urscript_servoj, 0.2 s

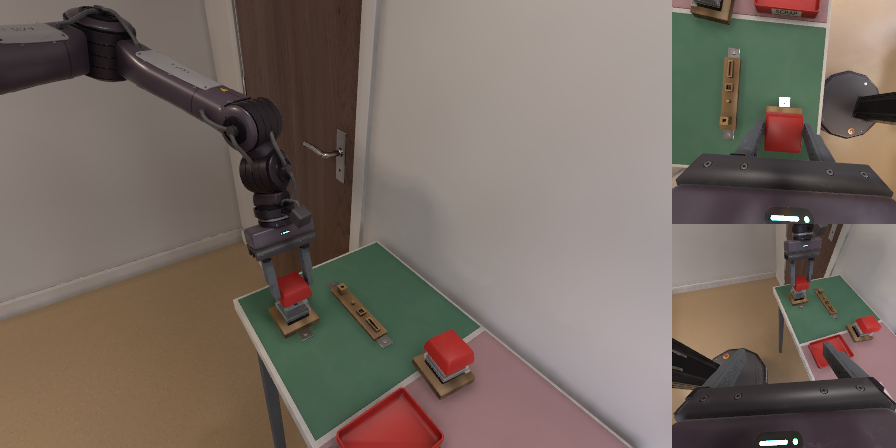R joints 17 89 -27 136 -43 20 -129, 359 -138 221, 12 75 -65, 99 -7 11, 110. L joints 92 57 -111 105 -56 6 -121, 472 197 94, 6 -31 -95, -98 -20 0, 55. Torso joints 807. Camera 373 -240 529, 32 76 -56, 93 -37 2
servoj([0.2978, 1.5533, -0.4662, 2.3662, -0.7452, 0.3537, -2.2431]) # right
rq_move(0) # right
servoj([1.6142, 0.9978, -1.9311, 1.8307, -0.9752, 0.1060, -2.1189]) # left
rq_move(127) # left
set_torso([0.807])

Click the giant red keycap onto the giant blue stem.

servoj([0.2961, 1.5510, -0.4678, 2.3648, -0.7455, 0.3512, -2.2462]) # right
servoj([1.5925, 0.9849, -1.9461, 1.8101, -0.9459, 0.0962, -2.1306]) # left
rq_move(148) # left
set_torso([0.808])
